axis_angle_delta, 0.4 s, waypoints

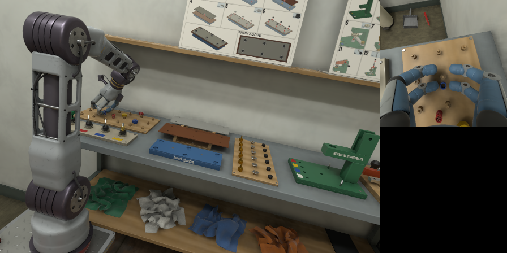R 707 131 14, 8 50 -86, 99 -16 -1, 20, tips 18 -18 131, 18 18 131, -18 18 131, -18 -18 131. Base. Camera -172 -417 379, 92 14 -36, 21 -97 15

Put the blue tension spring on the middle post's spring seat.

position: 0.0 0.0 -0.1; gripper: 0.6; thumb: 0.0 0.6 0.0; index: 0.0 -0.7 0.0; middle: 0.0 -0.7 0.0; ring: 0.0 0.9 0.0
base: 0.0 0.0 0.0
